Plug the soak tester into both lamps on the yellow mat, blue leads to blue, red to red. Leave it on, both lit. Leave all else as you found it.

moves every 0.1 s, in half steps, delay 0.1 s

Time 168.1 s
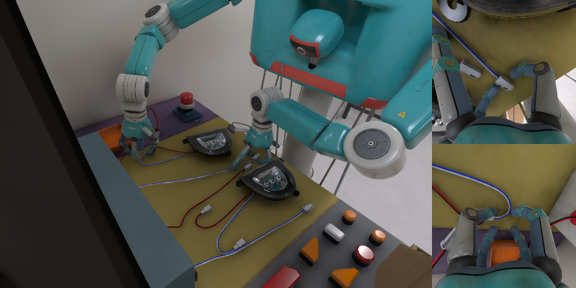C539 R447627390491599493400491501038t500474623i525500623m500525623r474500623e458553463 L538636396500600500441500581029t500522612i596500608m500479611r404500608e581574337

R500498513491528508500
R500498510492524509500
R501498507494522508500
R501496504495514504500 Lt500501500m500497502
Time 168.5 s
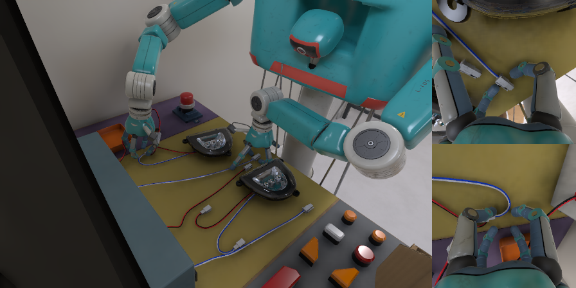C539 R446627392484598490403486520039t500474623i525500623m500526623r474500623e459554467 L538636396500600500441500581029t500522612i596500608m500479611r404500608e581574337

hold
hold
Lt500499500
Rt500502500i498500500m500498500r502500500
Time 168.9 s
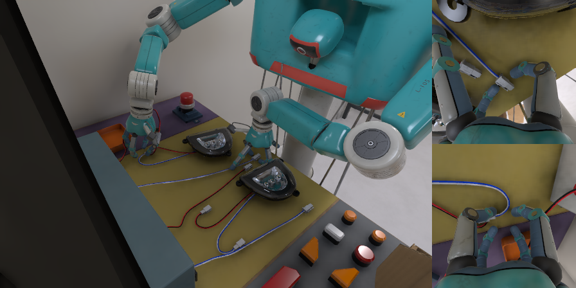C539 R446627393483598489404486523039t500474623i525500623m500526623r474500623e459554468 L538636396500600500441500581030t500522611i596500608m500479611r404500608e581574337

R500502500500496500500t500504499i496500499m500495498r504500499 Lm500496502
R503508500500494500500t500502500i499500500m500498500r501500500
R504512499500492500500t500502500i498500500m500498500r501500500
R504514499502490499500t500509496i487500495m500487495r513500495
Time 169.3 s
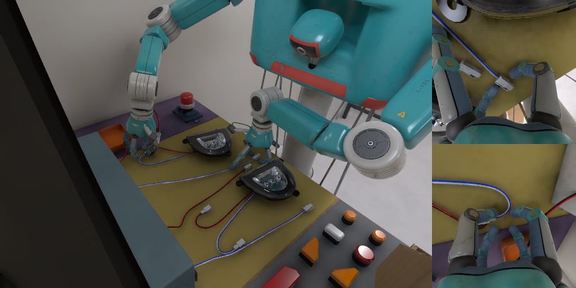C539 R447629392484598489403486519033t500477623i523500623m500523623r476500623e459555468 L538636396500600500441500581029t500521611i596500608m500479611r404500608e581574337

R506510501505492493500t500502500i497500500m500498500r503500500
R506504501510496487500t500507497i491500496m500490496r509500496 Lm500497502
R505500503513500481500t500497502i504500503m500504503r496500503
R505500503513500481500i504500502m500504502r497500502
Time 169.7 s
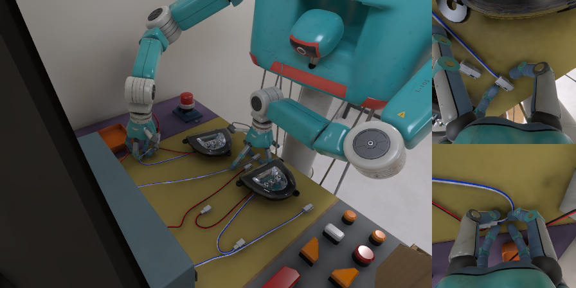C539 R448631393493600495401493515019t500483621i516500620m500515621r483500620e459555464 L538636396500600500441500581029t500521611i596500608m500479611r404500608e581574337

R505500503512500483500
R505500503511500486500
R503498503508500491500 Lt500501499
hold
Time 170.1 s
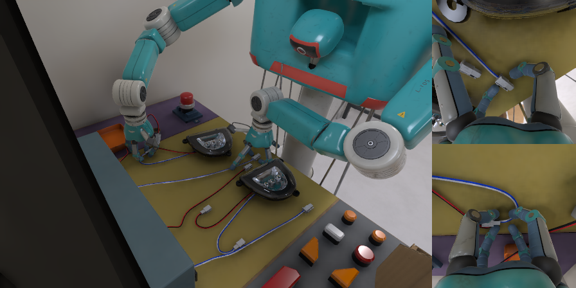C539 R449631393503600502401502514027t500480623i520500623m500520623r480500623e459554460 L538636396500600500441500581029t500521611i596500608m500479611r404500608e581574337

hold
hold
R503498503 Lt500499501
R504496502i501500501
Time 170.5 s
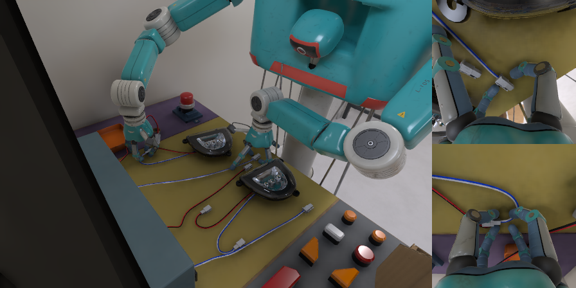C539 R449631393503600503401503514028t500479623i521500623m500520623r480500623e459554460 L538636396500600500441500581030t500522611i596500608m500479611r404500608e581574337

R507496505
R509496508
R506500508
R503504503i499500500
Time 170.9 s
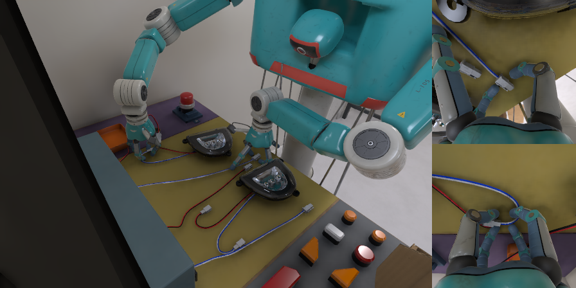C539 R450630394503600503401503514028t500479623i522500624m500520623r480500623e459554462 L538636396500600500441500581029t500521611i596500608m500478611r404500608e581574337

hold
hold
Rt500504500i496500500m500496500r503500500 Lt500496500m500503501
Rt500509500i491500500m500492500r508500500 Lt500495500m500505501
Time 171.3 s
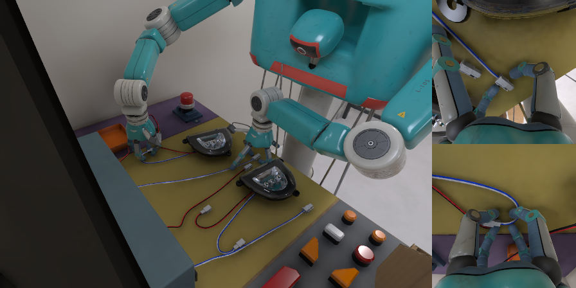C539 R450630394503600502401502514027t500480623i521500623m500520623r479500623e459554461 L538636396500600500441500581028t500520611i596500608m500479611r404500608e581574337

Rt500504499i493500498m500494498r506500498 Lm500505500
Rt500508496i486500494m500488495r513500495 Lt500496500m500505500
Rt500510494i483500491m500485492r516500492 Lt500496500m500505500
Rt500509496i487500494m500488494 Lt500496500m500505500
